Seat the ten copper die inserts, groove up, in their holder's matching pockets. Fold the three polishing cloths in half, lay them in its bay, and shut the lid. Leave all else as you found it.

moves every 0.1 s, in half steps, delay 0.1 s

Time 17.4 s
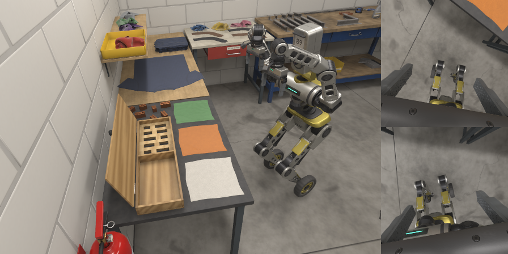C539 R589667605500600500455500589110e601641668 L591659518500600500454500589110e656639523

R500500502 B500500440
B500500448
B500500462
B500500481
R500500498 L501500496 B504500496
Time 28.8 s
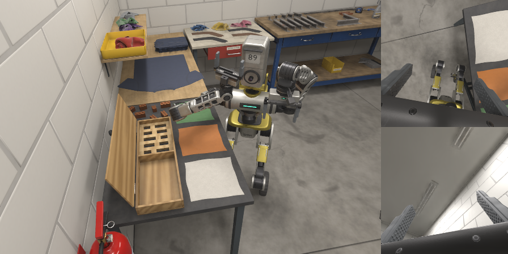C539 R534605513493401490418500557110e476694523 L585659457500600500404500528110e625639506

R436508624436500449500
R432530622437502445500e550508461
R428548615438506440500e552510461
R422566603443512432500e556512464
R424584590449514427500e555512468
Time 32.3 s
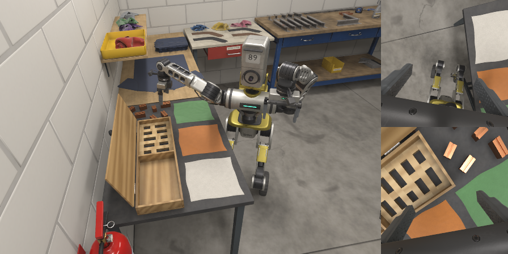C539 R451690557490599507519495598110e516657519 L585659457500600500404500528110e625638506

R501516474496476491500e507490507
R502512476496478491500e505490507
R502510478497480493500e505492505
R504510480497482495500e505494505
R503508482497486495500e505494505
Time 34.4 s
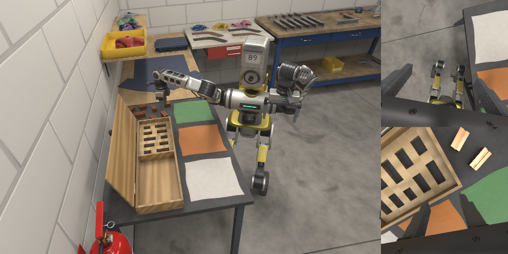C539 R450703557500600500519500598053e511655521 L585659457500600500404500529110e625639506

R491526537500532500500
R491526537500530500500
R493528537500530500500
R491526537500532500500
R491526537502532500500
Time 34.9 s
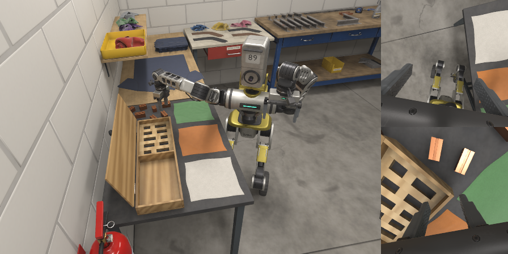C539 R447711569500600500550500587053e501659522 L585659457500600500404500528110e625639506

R491528535500532500500
R491526535500532500500
R491526537500532500500
R491526537500532500500e467508514
R491526537500532500500e469508514
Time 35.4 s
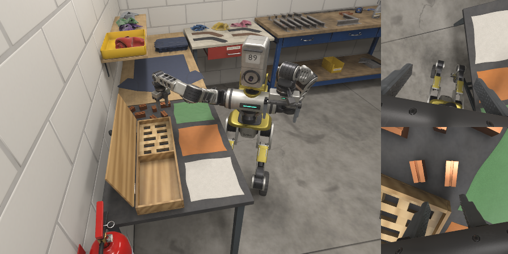C539 R445719579501600500573500568053e491663525 L585659457500600500404500528110e625639506

R491526535502530500500e469512514
R494522529502524500500
R496514520500518500500
R498506510
hold
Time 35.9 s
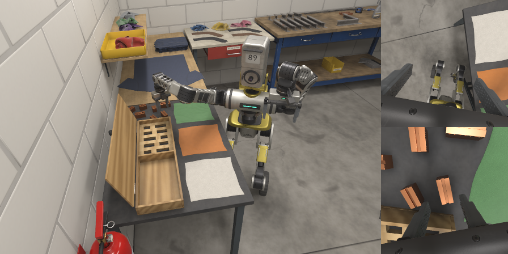C539 R443724586501600500586499550053e486665528 L585659457500600500404500528110e625639506

hold
R500514500
R500530500
R500546500
R500554502500502502500
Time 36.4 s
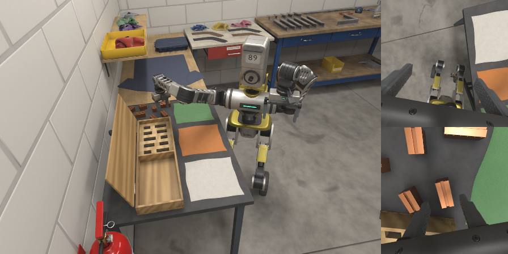C539 R443727586501600500587499550053e485666527 L585659457500600500404500528110e625639506

R500550502
R500536500
R500518500
R500506500
hold
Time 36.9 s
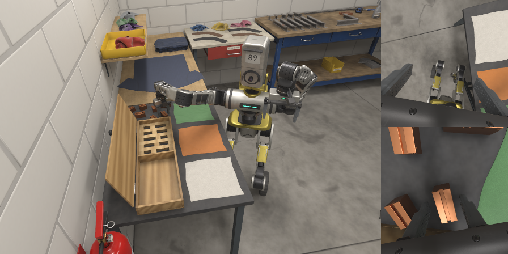C539 R443738586500600500587500549053e482670527 L585659457500600500404500528110e625639506

hold
R500500500500500500460
R500500500500500500460
R500500500500500500460
R498500500500500500490
R498500500500500500490
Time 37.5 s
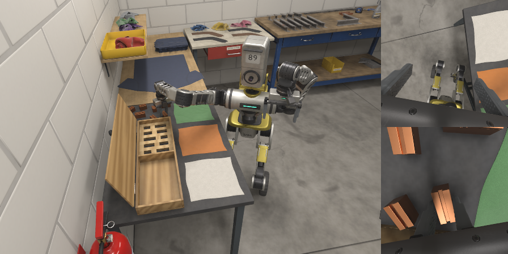C539 R443738586500600500587500549028e482670527 L585659457500600500404500528110e625639506

R498500500500500500490
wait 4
R498482500
R498464498500498500500
R503440493500490500500
R505424485500482502500e529466497
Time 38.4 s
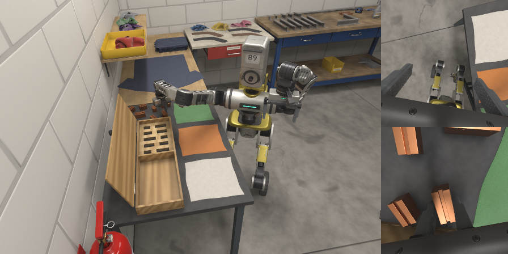C539 R443733586500600500587500550028e484668527 L585659457500600500404500528110e625639506

R504424476500476502500e535464496
R503434472500470500500e536470494
R501458464500468500500e534482490
R502480458500468500500e533490486
R500492455500468500500e532496484
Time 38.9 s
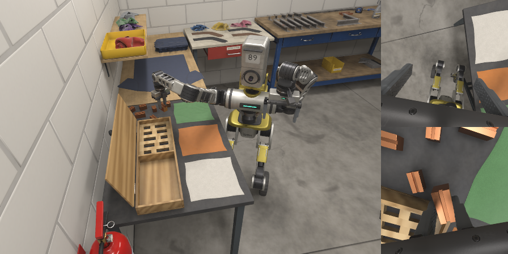C539 R444718578500600500571500570028e493662524 L585659457500600500404500528110e625639506

R501496453500468500500e529498485
R501498453500468500500e529498485
R501498453500468500500e529498487
R499496453500468500500e527498489
R501496453500468500500e526498491
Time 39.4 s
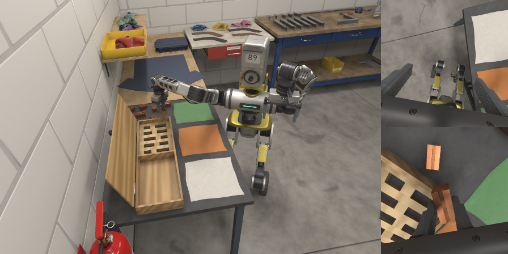C539 R444718566500600500547500588028e501661520 L585659457500600500404500528110e625639506

R501498453500468500500e526498491
R501498453500468500500
R501496453500468500500
R501496453500468500500
R501496453498468500500
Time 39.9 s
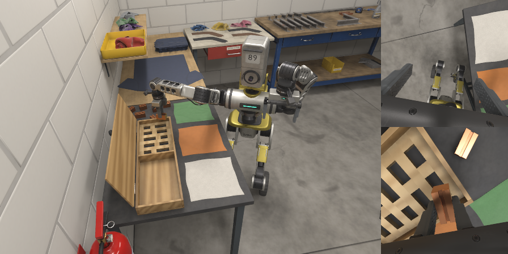C539 R444718554500600500521500598028e506662518 L585659457500600500404500528110e625639506

R500496455498468500500
R500498455500468500500
R500502455500468500500
R500520465500476500500e511504494
R500540480500486500500e503510493
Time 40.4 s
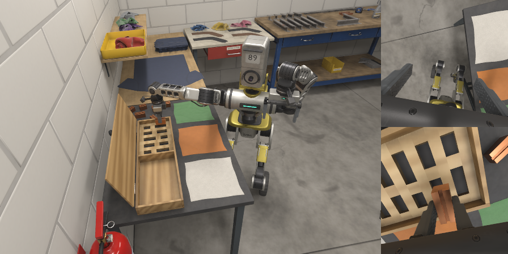C539 R443719541500600500488500599028e511663516 L585659457500600500404500528110e625639506

R500546492500494500500e498516491
R500538498e498516491
R502520502e499508496
hold
hold
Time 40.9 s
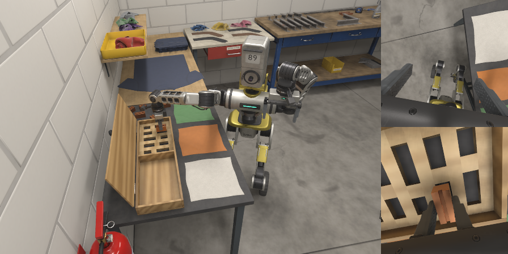C539 R443728539500600500484500599028e511666514 L585659457500600500404500528110e625639506

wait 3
R500500500
R500504500500500502500
R502506500
R502504500500502502500
R500504500
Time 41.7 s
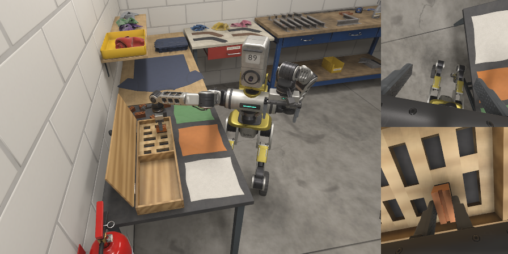C539 R443730539499600500484500599028e511666514 L585659457500600500404500528110e625639506

R500504500500500500500
R500504500
R502504500
R502504500
R500504500
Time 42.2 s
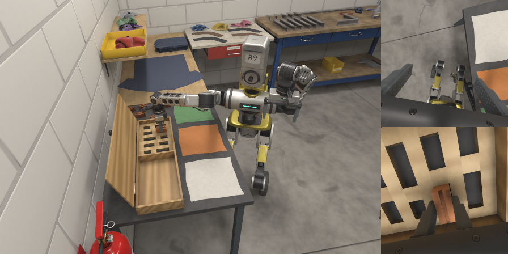C539 R443732539499600500485500599028e511667513 L585659457500600500404500528110e625639506

R500506500
R500506500
R500506500
R500504500
hold
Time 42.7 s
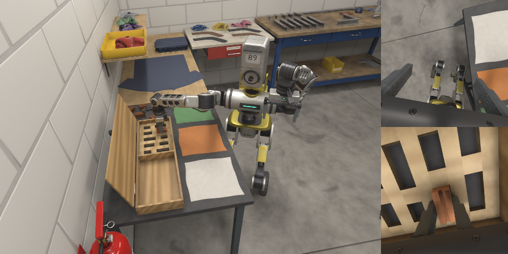C539 R443734539499600500485500599028e511668513 L585659457500600500404500528110e625639506

hold
R500496500
hold
hold
hold
R500500500500500500512
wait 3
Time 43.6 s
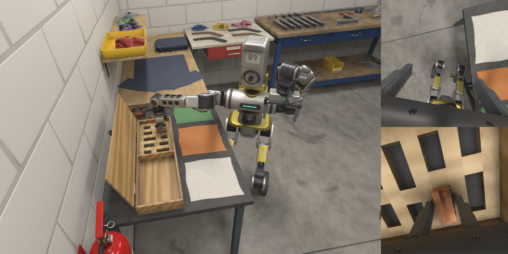C539 R443734539499600500485500599040e510668513 L585659457500600500404500528110e625639506

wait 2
R500482500
R502464502500500500508
R499446506500502500500
R496440509500508500500
R490458522500520500500
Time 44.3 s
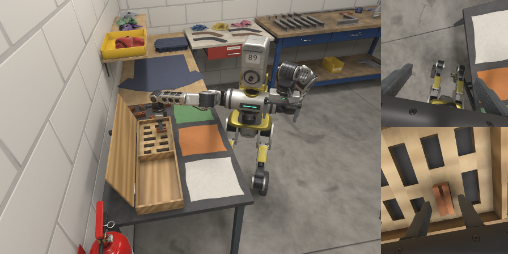C539 R443725540499600500486500599048e511665515 L585659457500600500404500528110e625639506

R483484536500530500500
R478498541500534500500e465496512
R480502543500534500500
R480500543500534500500
R480500541500534500500
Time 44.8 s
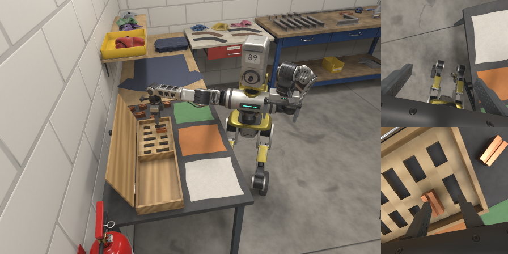C539 R439722550499600500514500599048e503664518 L585659457500600500404500529110e625638506

R480500541500534500500
R482500543500534500500
R480500543500534500500
R480500541500534500500
R480500541500536500500
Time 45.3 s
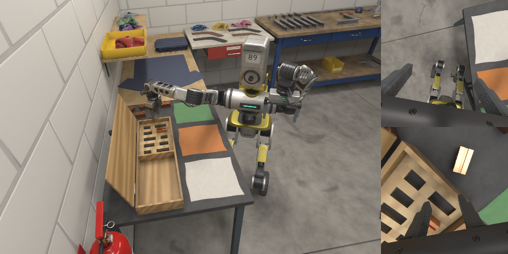C539 R434722560499600500542500591048e495665521 L585659457500600500404500528110e625638506

R480500543500536500500e465500524
R480500543500534500500
R482502541500534500500
R483508537500532500500
R484520534500528500500
